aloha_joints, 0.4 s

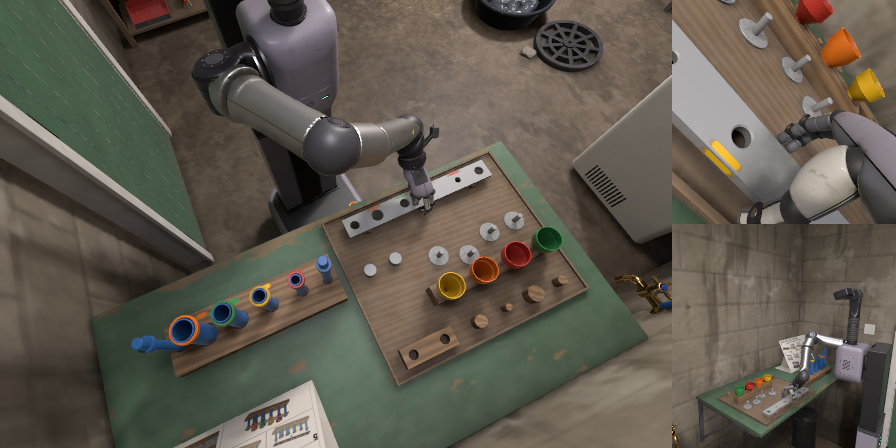R joints 104 -14 56 105 -118 -74 134, 366 156 37, 0 -1 -100, 100 -9 0, 66, tips 12 -1 105, 20 78 105, 6 78 105, -8 34 55. Torso joints 814. Base. Camera 616 -201 869, -33 15 -93, 49 87 -3
[1.819, -0.248, 0.977, 1.836, -2.058, -1.286, 2.346, 0.82, 0.012, -0.001, 0.105, 0.020, 0.078, 0.105, 0.006, 0.078, 0.105, -0.008, 0.034, 0.055, 0.814, 0.000, 0.000, 0.000]

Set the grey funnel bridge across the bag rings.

[1.814, -0.252, 0.972, 1.832, -2.063, -1.284, 2.350, 0.73, 0.012, 0.004, 0.105, 0.020, 0.074, 0.105, 0.005, 0.074, 0.105, -0.008, 0.034, 0.055, 0.814, 0.000, 0.000, 0.000]
